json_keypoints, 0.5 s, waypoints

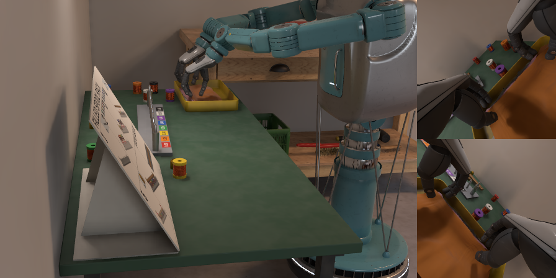R 602 -264 54, 1 0 -100, 98 19 1, 22, tips 15 28 124, 21 65 125, 4 65 125. L 600 -101 53, 0 0 -100, -100 8 0, 22, tips 15 -29 124, 21 -65 125, 4 -65 125. Base. Camera 892 1693 535, -18 -92 -34, -98 18 3
{"right": {"points": [601.2, -264.2, 174.2, 581.4, -268.0, 54.1, 622.4, -260.0, 54.4], "thumb": [15.3, 28.4, 124.4], "index": [21.1, 65.3, 125.3], "middle": [4.2, 65.0, 125.1]}, "left": {"points": [600.6, -100.9, 173.4, 579.3, -99.3, 53.5, 621.0, -102.5, 53.4], "thumb": [15.2, -28.5, 124.4], "index": [20.9, -65.2, 125.1], "middle": [4.1, -65.5, 125.2]}, "base": [0.0, 0.0, 0.000]}

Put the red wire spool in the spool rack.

{"right": {"points": [600.5, -264.4, 228.0, 580.7, -268.1, 107.9, 621.6, -260.2, 108.1], "thumb": [15.3, 28.5, 124.4], "index": [21.5, 64.9, 125.4], "middle": [4.2, 64.8, 125.4]}, "left": {"points": [600.0, -100.6, 227.0, 578.7, -99.1, 107.1, 620.3, -102.3, 106.9], "thumb": [15.2, -28.0, 123.8], "middle": [4.6, -64.9, 125.5]}, "base": [0.0, 0.1, 0.000]}
